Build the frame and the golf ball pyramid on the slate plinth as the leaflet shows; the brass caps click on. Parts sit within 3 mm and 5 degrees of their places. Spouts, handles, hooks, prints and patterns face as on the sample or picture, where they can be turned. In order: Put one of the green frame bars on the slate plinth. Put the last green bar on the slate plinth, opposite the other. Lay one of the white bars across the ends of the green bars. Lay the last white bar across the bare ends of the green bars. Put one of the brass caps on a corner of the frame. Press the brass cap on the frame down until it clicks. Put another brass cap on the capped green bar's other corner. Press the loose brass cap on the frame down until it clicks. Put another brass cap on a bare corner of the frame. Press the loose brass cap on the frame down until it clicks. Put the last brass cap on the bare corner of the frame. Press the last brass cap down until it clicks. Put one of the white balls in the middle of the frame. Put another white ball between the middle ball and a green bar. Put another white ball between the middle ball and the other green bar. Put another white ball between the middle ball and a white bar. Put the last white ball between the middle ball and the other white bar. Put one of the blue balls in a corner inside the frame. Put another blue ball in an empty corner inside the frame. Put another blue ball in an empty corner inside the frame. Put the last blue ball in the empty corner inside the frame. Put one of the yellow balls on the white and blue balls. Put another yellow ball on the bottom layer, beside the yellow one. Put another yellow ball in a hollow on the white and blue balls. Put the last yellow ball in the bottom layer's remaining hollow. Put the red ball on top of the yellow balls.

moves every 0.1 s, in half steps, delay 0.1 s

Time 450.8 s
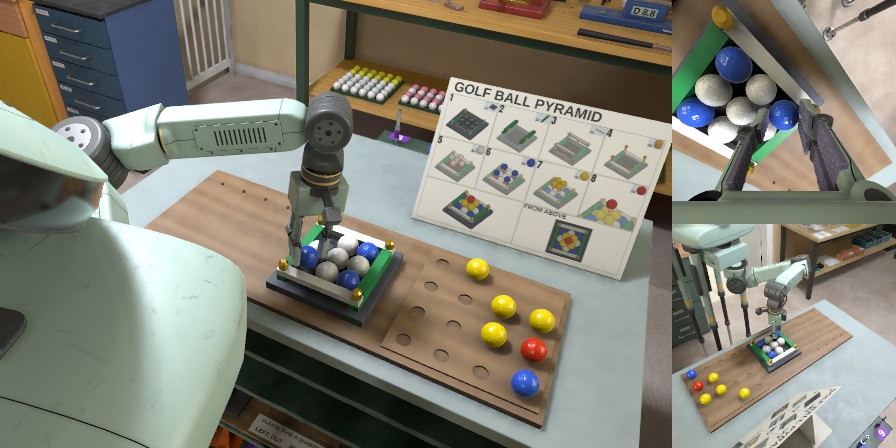C540 R495656417488599496406488470038e413609413

R500518500
R500512500500500500510
R500506500500500500505
hold
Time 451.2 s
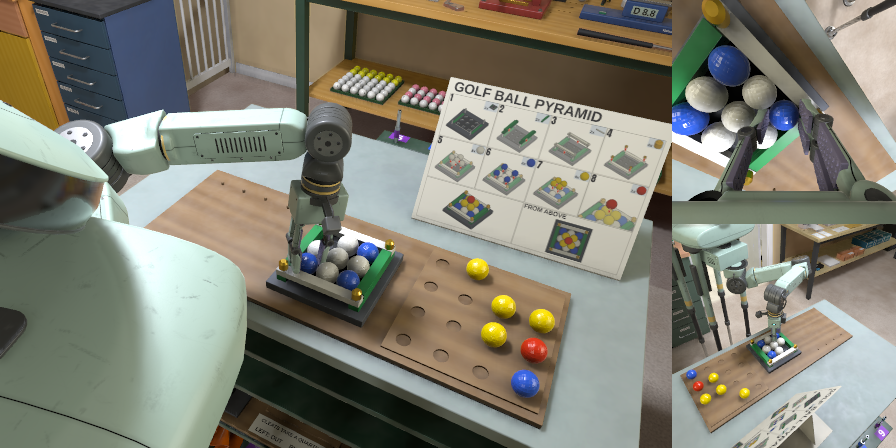C540 R495659417488599496406488470039e412611414

hold
R500498500
R500488500
R502474499
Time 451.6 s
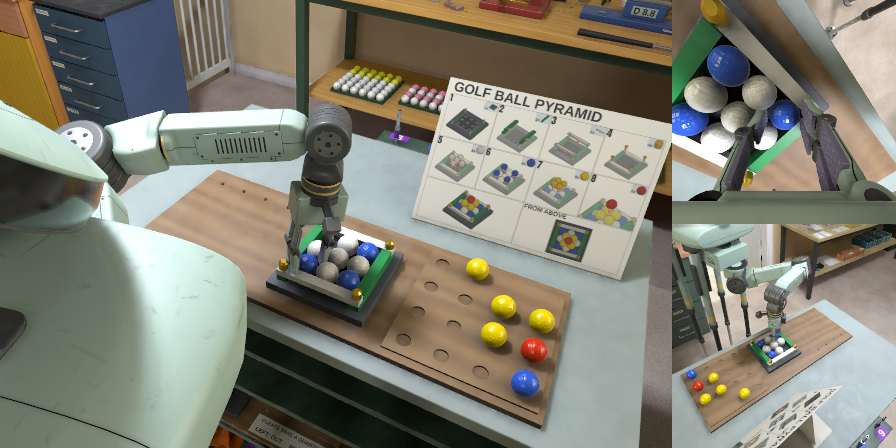C540 R495659417488599496406488470043e412611414

R503462498
R510458493500500500508
R532464479500502500500
R555474463500504500500
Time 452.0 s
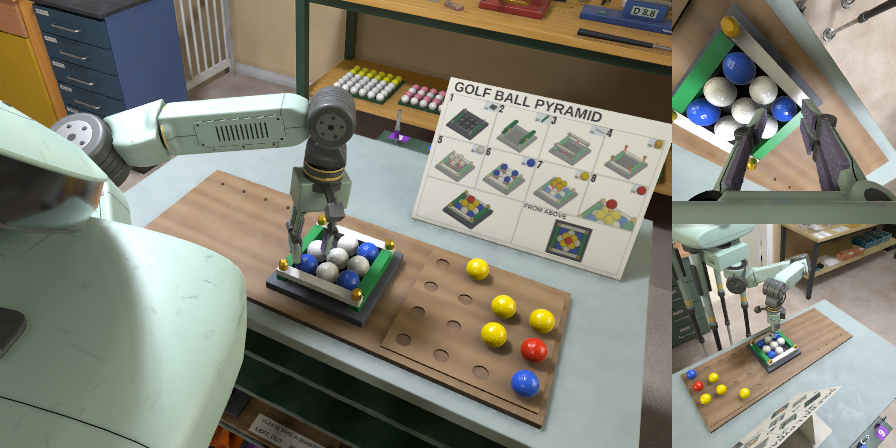C540 R496651416488599496405488470045e414608413

R572482452501514497500
R580488447499526496500
R587494442501532494500
R591498437501532494500
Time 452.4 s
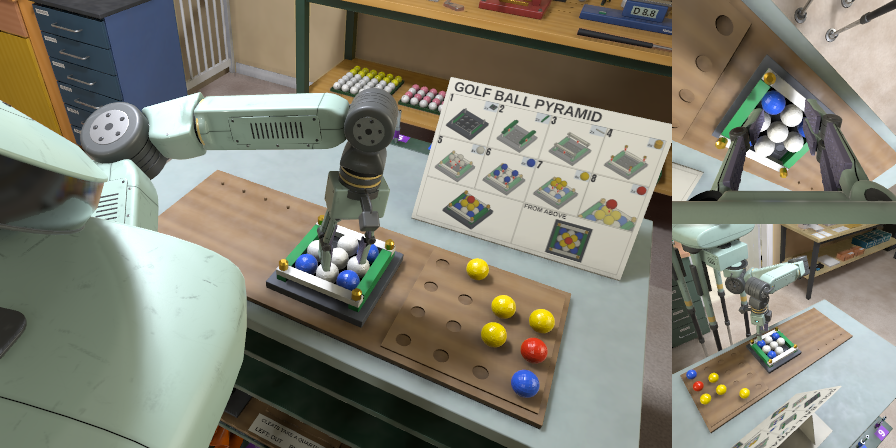C540 R512648405490599498402490483051e427604415

R589500439501528494500
R592500439499526496500
R592502439499526496500
R589504439499526496500
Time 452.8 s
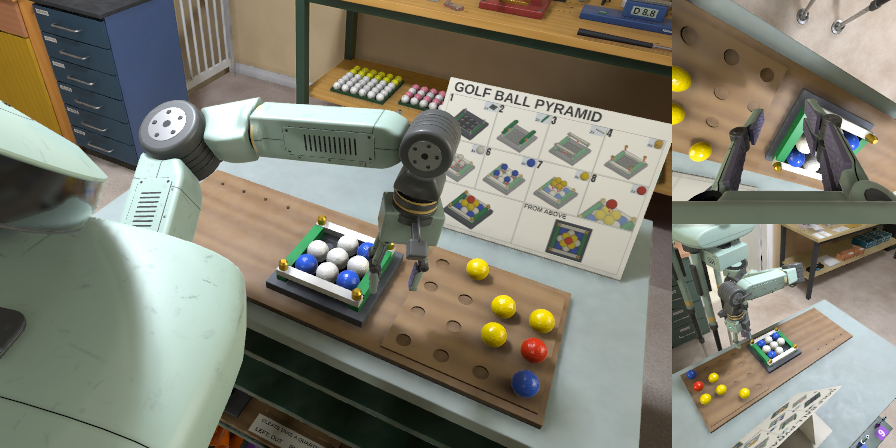C540 R531648392492600500400492504051e448603416

R589506439498528494500
R592506439498528494500
R590506440498530494500
R587508442498530494500
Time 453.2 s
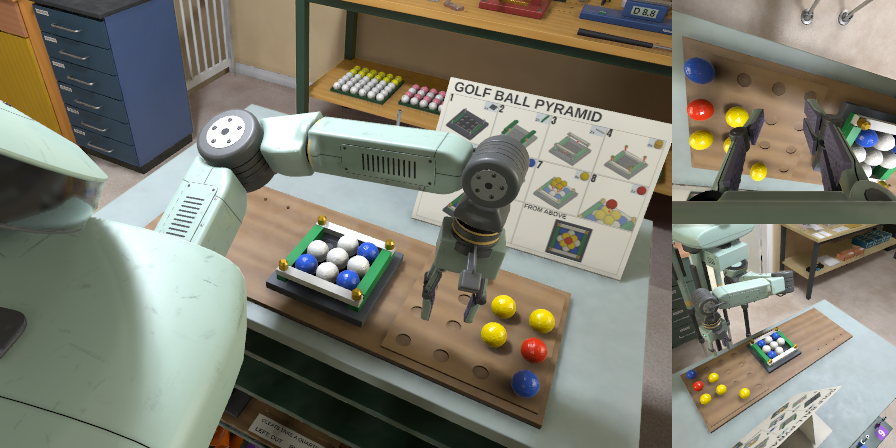C540 R551649379496600501403496524051e469604412

R585512444498532494500
R582514446498530494500
R575518450499518496500
R565522457
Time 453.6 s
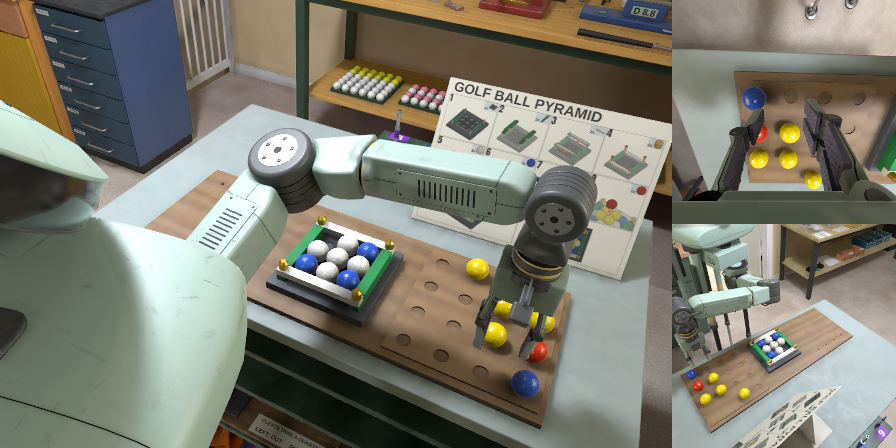C540 R569651366499600500411499545051e488607405

R543524471
R523520487501500497500
R508512497
R502506499
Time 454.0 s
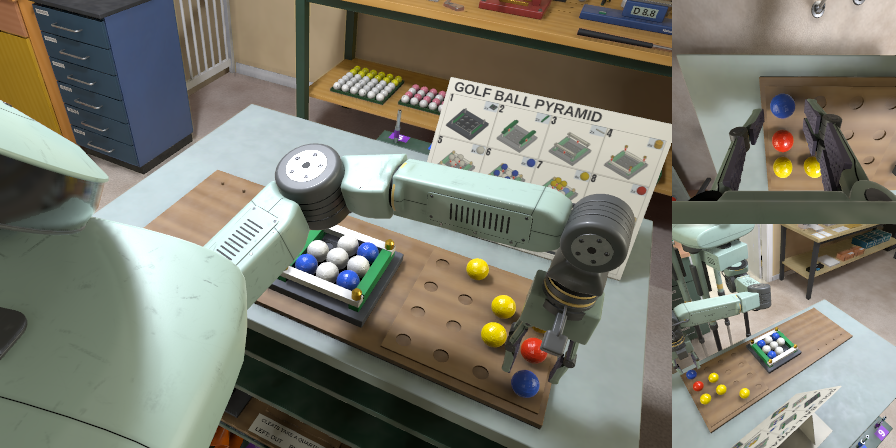C540 R577656361500600500411499546051e497609399

R500502500
hold
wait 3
R500506500
R501516502
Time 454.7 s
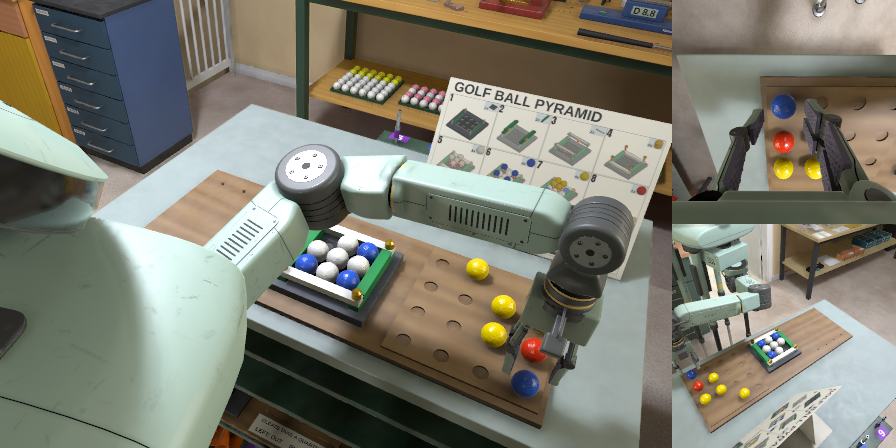C540 R577656361500600500411500546051e497609399

R501528502
R500534500
R500530500
R500520500
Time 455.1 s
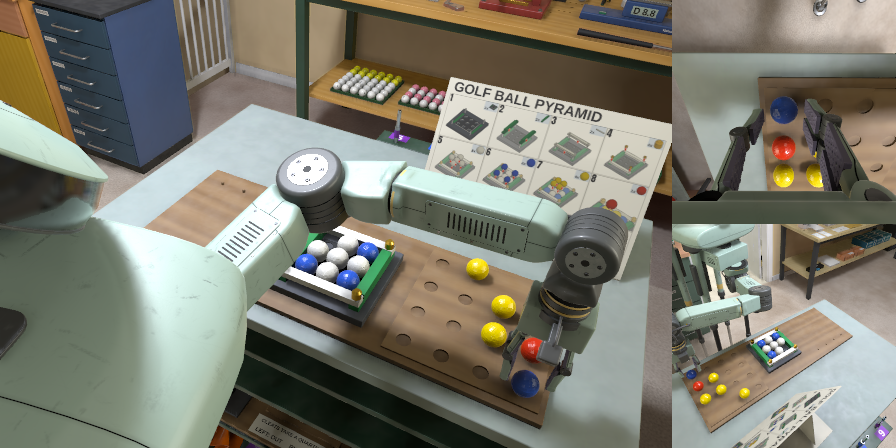C540 R578661361500600500411500546051e497612400

hold
hold
R500500500500500500460
R500500500500500500460
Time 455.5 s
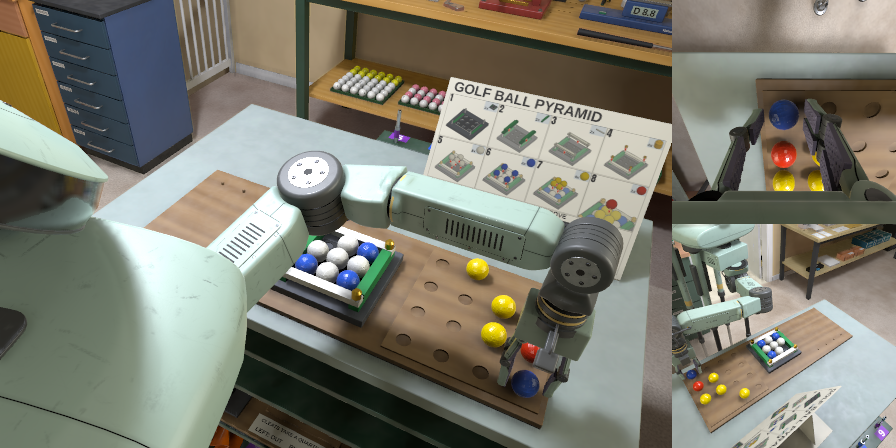C540 R578664361500600500411500546051e497613401

R500500500500500500460
R500500500500500500460
R500500500500500500490
R500500500500500500490
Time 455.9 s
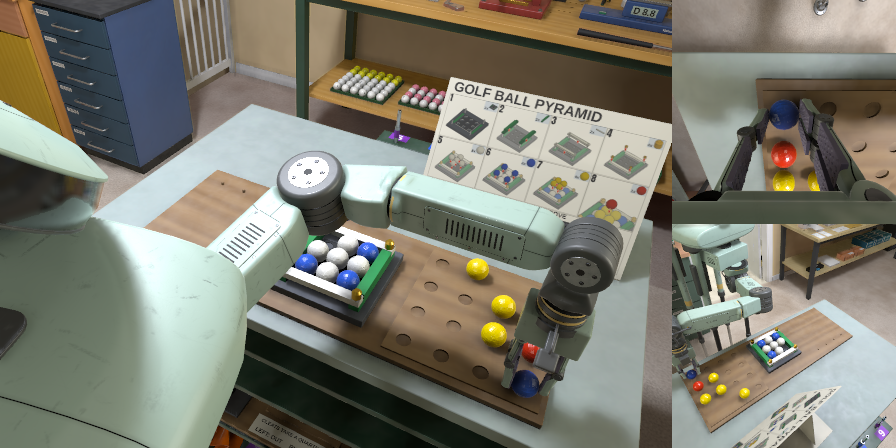C540 R578664361500600500411500546038e497613401

R500500500500500500490
hold
R498498501
R498490504
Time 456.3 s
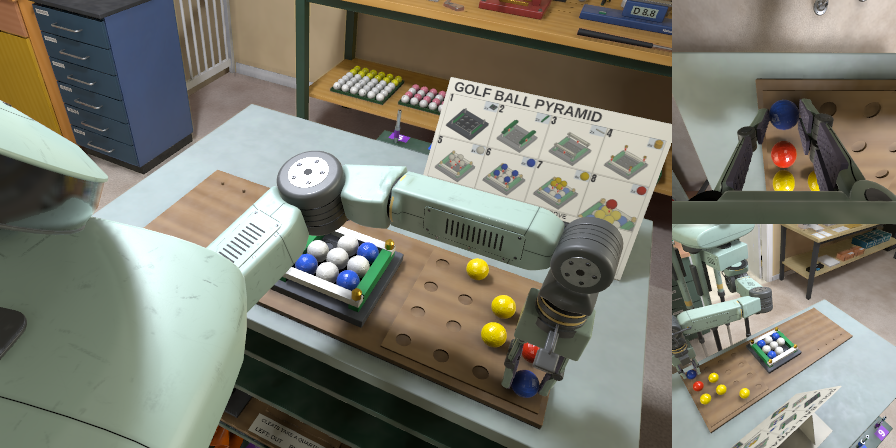C540 R578664361500600500411500546038e497613401

R491480508
R473470525
R455464544500502500500
R442466558499510503500
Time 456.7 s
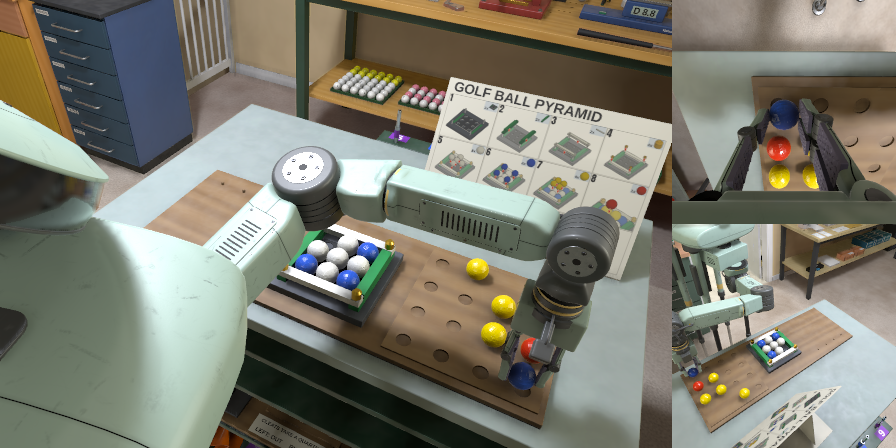C540 R575660363500600501411500546037e494611402

R435470565501520504500
R431474570502526503500
R426476573503530505500
R427478570503530505500
